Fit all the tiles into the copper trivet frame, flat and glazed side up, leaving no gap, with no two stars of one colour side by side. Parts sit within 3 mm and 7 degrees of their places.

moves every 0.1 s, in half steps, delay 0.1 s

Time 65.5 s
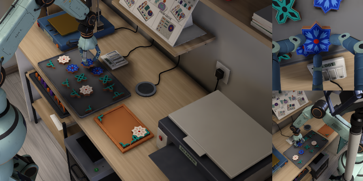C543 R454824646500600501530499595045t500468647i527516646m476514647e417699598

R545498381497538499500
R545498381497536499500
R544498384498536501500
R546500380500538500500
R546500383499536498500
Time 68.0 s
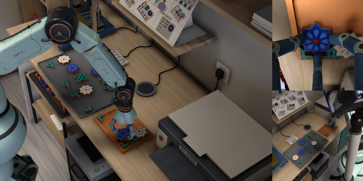C543 R498831538500600500600500509045t500468647i527516646m476514647e443701543

R504506488
R507502484
R508502486
R509502488
R507500489
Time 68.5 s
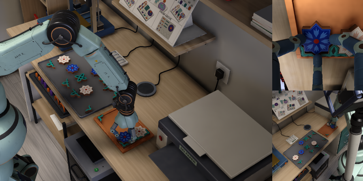C543 R500832534500600500600500509045t500468647i527516646m476514647e445703541

R502502492
R501504497
R500504500
R500504500
hold
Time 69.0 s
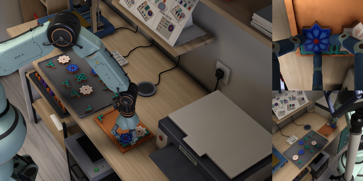C543 R500833533501600500600499509045t500468647i527516646m476514647e445703541

hold
hold
Rt500504498i495497498m507496497
R500502500t500501499i498499499m501499499
R500500500t500497500i502502500m495503500
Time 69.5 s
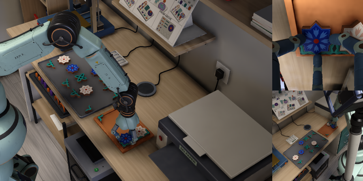C543 R500833533501600500600499509045t500468646i528515646m476514647e445703541

R500498500t500496500i504503500m492504500
R500490500m492505500
R499482503t500501500i500500501m498501500
R494480518500496500500i498499500
R489480540501490502500i498499500
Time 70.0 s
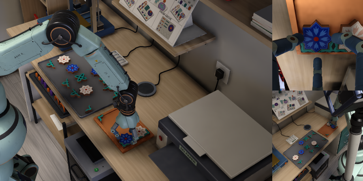C543 R500830535501600500600499510053t500466646i530517647m470517647e443701542

R483482569501484502500
R479486592500478500500
R473490610500474500500
R470494617500472500500
R471498621500470500500
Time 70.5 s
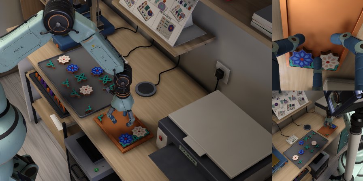C543 R493826560500600500595500531051t500467646i529517647m471517647e439696555

R471500621501470502500
R471498621503472501500
R472500618502472499500
R471500621500472500500
R469502622501470502500
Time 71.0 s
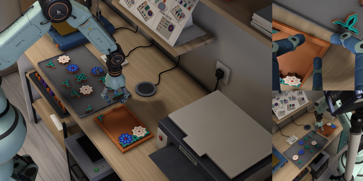C543 R485826593500600500583500555051t500467646i529517647m471517647e433696572

R470502619503470501500
R472504618503472501500
R473508613502474499500
R475512602502476499500
R481516577501482502500
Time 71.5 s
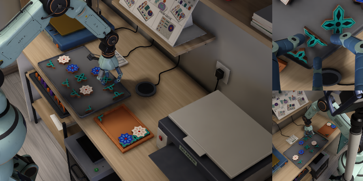C543 R476828624500600500566500575051t500467646i529517647m471517647e429702588

R488516549501488502500
R494512525502494499500
R499504505502498499500
hold
hold
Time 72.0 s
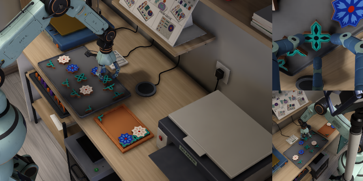C543 R474830631500600501562500579051t500467646i529517647m471517647e428705592

R500512500
R500524500
R500522500
R500514500
hold
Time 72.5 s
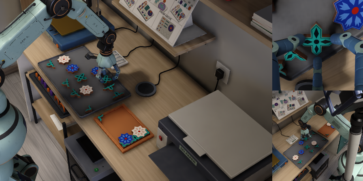C543 R474834631500600501562500579051t500467646i529517647m471517647e430707593

hold
Rt500504500i496498500m504498500
hold
Rt500504500i496498500m504498500
Rt500505500i501500500m499500500
Rt500504500
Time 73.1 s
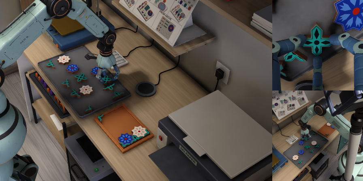C543 R474834631500600501562500579046t500471647i528516647m472516647e430707593

Rt500502500i496498499m504497499
Rt500505498i491495497m509495497
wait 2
R500500500
R500492500
R501476502
R500464500
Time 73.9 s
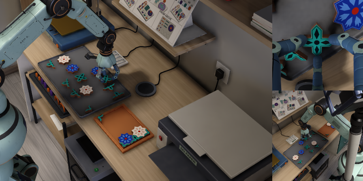C543 R474832631500600501562500579044t500470646i527515646m474515646e429706592

R500474500
R500492500
hold
hold
R506490482500504500500
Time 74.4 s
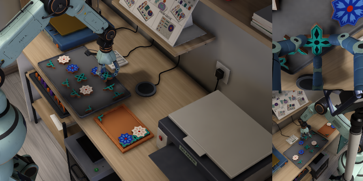C543 R474829631500600501562499579044t500471646i527515646m474515646e428704591

R511480460500510500500
R518478433500518500500
R526484412500526500500
R531490397500532500500
R533494389498532501500
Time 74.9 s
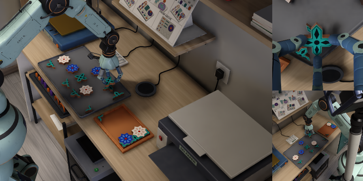C543 R480824612500600501576499565044t500471646i527515646m474515646e430697581

R532498384498532501500
R534500383500534500500
R534498383500534500500
R532500384498534501500
R533502386498534501500
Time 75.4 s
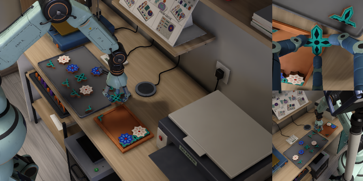C543 R490824579500600501593500538044t500471646i527515646m474515646e436695565

R533504389500532500500
R532506391500532500500
R528512401498528501500
R521518426498520501500
R514518454500514500500
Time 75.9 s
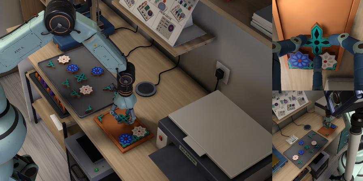C543 R498827552499600502599501512044t500471646i527515646m474515646e441699551

R505510478
R500502493499502498500
R500500500
hold
hold
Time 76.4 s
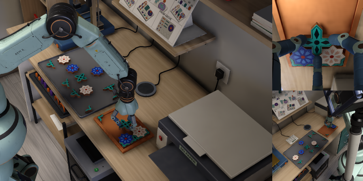C543 R499828550500600502600500509044t500471646i527515646m474515646e442700549

hold
R500508500
R500516500
R502518499
R504514495
R505508490
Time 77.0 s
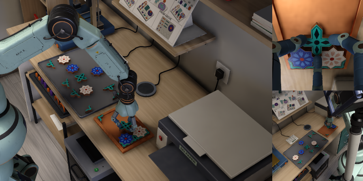C543 R500831549500600502600500509044t500471646i527515646m474515646e444702549

R508502486
R509502485
R509502488
R506502491
hold
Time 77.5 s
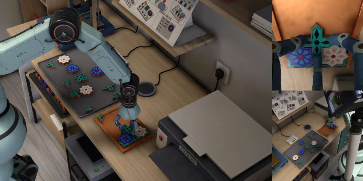C543 R502832546500600502600500509044t500471646i527515646m474515646e445704547

R502502499
R500504500
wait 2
Rt500504499i493497498m506496498
R500500500t500501499i497499499m502499499
R500498500t500497500i501502500m498501500
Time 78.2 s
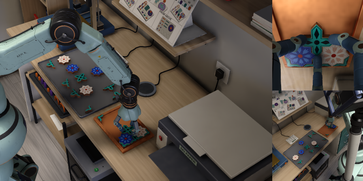C543 R502833546500600502600500509044t500470646i527515646m474515646e445704547

R500496500t500495500i503503500m496502500
R500490500
R498484501t500504500i496498500m503498500
R488482515500504500500t500510500i496497500m508495500
R470482532500510500500t500501500i498499500m502499500
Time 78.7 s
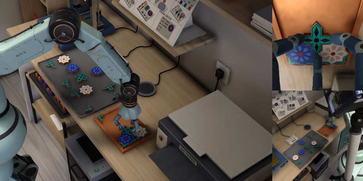C543 R502830546500600502600500508047t500469646i527516646m473516646e444702548

R449482555500518500500t500504499i493496498m506497498
R428484574498524501500t500504500i496498500m503498500
R417490586498528501500t500504501m503498501
R410494595501530502500t500499501i501500501m499501501
R407498597501532502500t500503499i495497499m504498499
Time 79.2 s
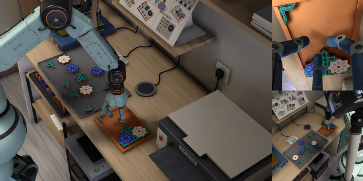C543 R484826564500600501599500488034t500476647i521513646m479512646e434691559

R409498596501532502500t500501500i501500500m501500500
R409500596501532502500t500505499i496498499m504497499
R409500596500532500500t500500501i501500501m499500501
R410500597500532500500t500499500
R408500599501532502500
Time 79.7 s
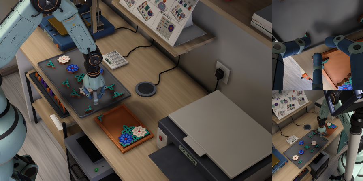C543 R458826590501600500591499459029t500478647i520511646m481511646e422685574

R407502597501532502500
R409504596501532502500
R414508590501528502500
R424512582501526502500
R444516562501520502500
